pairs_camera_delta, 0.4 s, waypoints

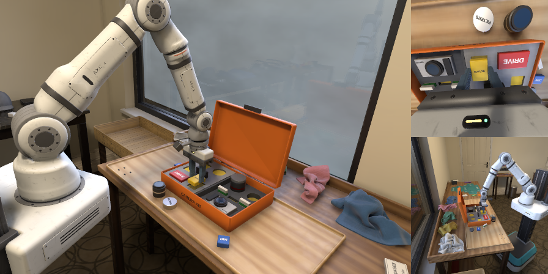R -32 145 1061, -5 92 39, -69 -32 65, 39. Camera 645, 5 -92 -39

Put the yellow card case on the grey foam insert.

position x=-1 y=+2 z=+2 rotation rx=+0.0 ry=+0.1 rz=+0.0 grip=-10
